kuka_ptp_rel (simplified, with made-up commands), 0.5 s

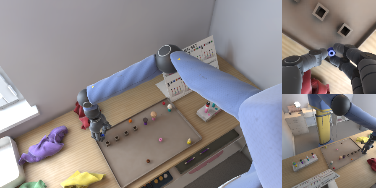R joints 80 9 -111 70 -66 -4 39, 834 25 44, 2 -3 -100, -39 92 -3, 7, tips 0 -14 177, 15 18 178, -15 13 178. Torso joints 876. Base. Camera 133 215 1258, 50 -35 -79, -64 -77 -6

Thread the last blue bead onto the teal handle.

PTP_REL {A1 1.16, A2 0.55, A3 0.89, A4 1.46, A5 -1.38, A6 0.24, A7 0.69}
GRIP(0.0)
SET_middle({middle_x 0.0, middle_y -2.0, middle_z -1.1})
